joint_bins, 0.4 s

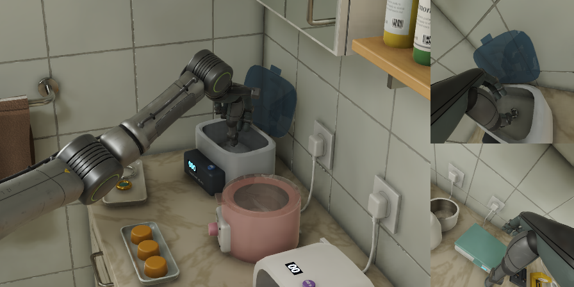R joints 55 58 93 56 -107 17, 688 -494 233, 0 0 -100, 100 0 0, 114, tips 18 -13 147, 25 124 148, 5 125 149, -15 125 145, -33 123 122. L joints 60 53 45 13 -76 29, 798 763 121, 9 10 -99, -62 -77 -14, 44, tips 18 -25 148, 28 -87 149, 8 -87 149, -12 -48 79, -25 -47 71. Torso joints 604. Camera 259 -654 862, 29 84 -45, 95 -32 0

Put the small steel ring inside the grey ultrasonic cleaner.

128 128 128 128 128 128 255 128 128 128 128 128 128 128 128 128 128 128 128 128 128 128 117 141 184 141 82 138 115 128 129 128 128 127 128 128 128 128 128 128 128 128 128 128 128
